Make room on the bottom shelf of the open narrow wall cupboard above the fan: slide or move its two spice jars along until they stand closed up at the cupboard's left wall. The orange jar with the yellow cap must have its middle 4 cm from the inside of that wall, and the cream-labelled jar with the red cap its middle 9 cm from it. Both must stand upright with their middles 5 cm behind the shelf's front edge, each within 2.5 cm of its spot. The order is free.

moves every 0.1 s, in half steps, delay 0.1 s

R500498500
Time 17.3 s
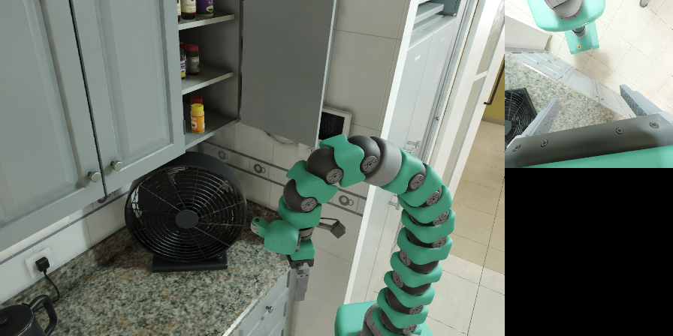C530 R525663406500600500519500402110e583603424

R500494500
R500480500e500482500
R502464501e502464501
R502450501e502454501
R502444499e500454500
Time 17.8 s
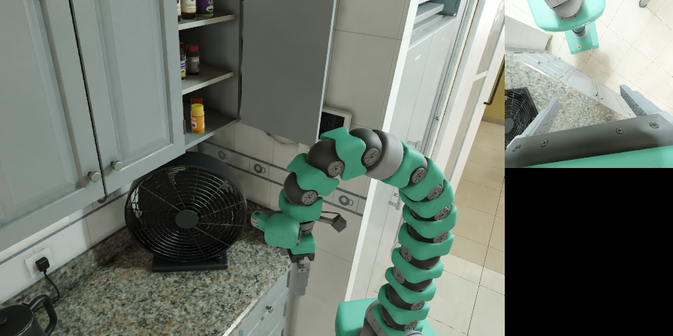C530 R526657406500600500519500402110e583597424

R500446500e498454499
R500452500e500456500
R501454502e500456500
R502454499e500456500
R502460499e502458499
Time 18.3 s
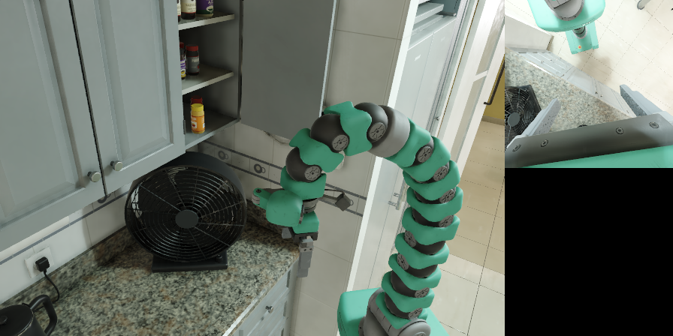C530 R525644406500600500519500402110e582585424

R500474500e502466501
hold
hold
hold
R502496499
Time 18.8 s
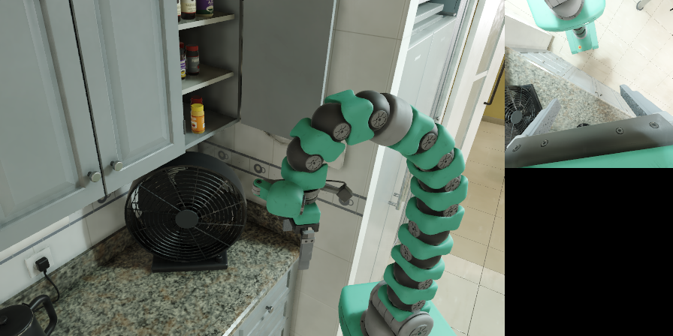C530 R525641406500600500519500402110e582581424

hold
R497496511501502502500
R488492539502504508500
R480490568502506514495
R473488589504508520500
R470486598506510521493
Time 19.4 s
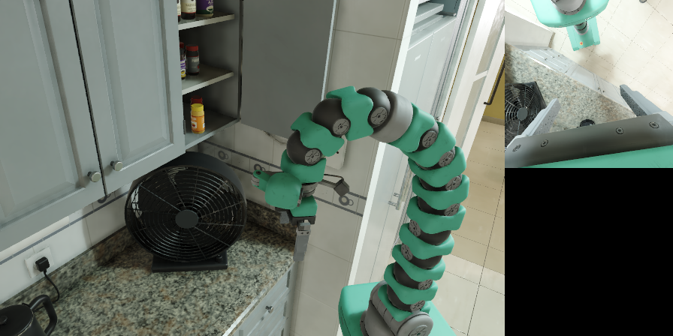C530 R522640415493600501515502401107e586580430

R467484603507512523500
R468482605507512523497
R470482606507510523500
R467482603507510525497
R468484605507512523500
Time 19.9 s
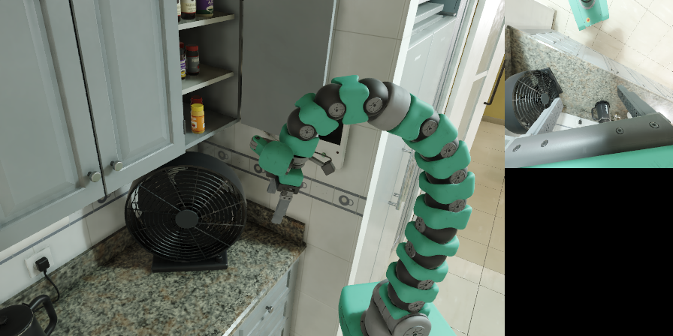C530 R513636442475596507505508400097e591581442

R468484605507512523500
R468486605507512523500
R468484605507510525495
R470484604507510523500
R468482605507512523497
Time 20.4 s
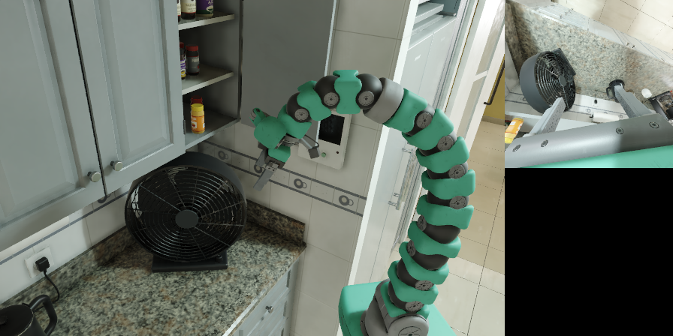C530 R505633470456589514492512401092e593584454

R468484605507512523500
R467482603507512525497
R470484604507512523500
R470482604507512523500
R468482607507510523500
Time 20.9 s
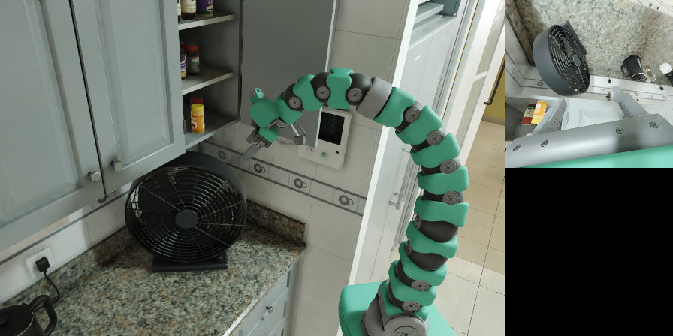C530 R496629497442578523480513403086e592588465

R470480606507510525495
R470480606507512525500
R470480604507512525497
R468480607507512523500
R468480607507512523500
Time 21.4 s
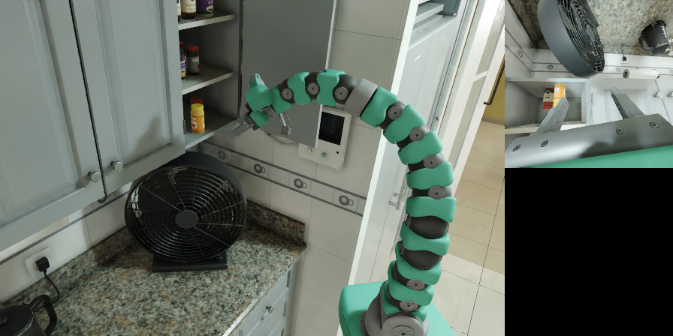C530 R488625525430564532468512406078e587594478

R468482605507512525500
R466480606508514527495
R463482604505514526500
R454480601508514527500
R444484595508516529500
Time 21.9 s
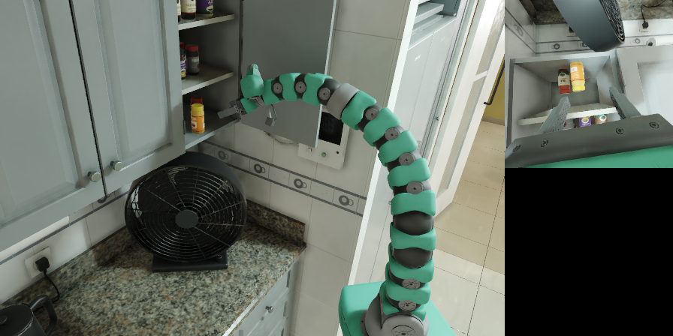C530 R478620553422547542456507410073e576603490

R439482584508516529500
R436486566508514527500
R442488550507512523500
R456492534506510519500
R472492525504508513500
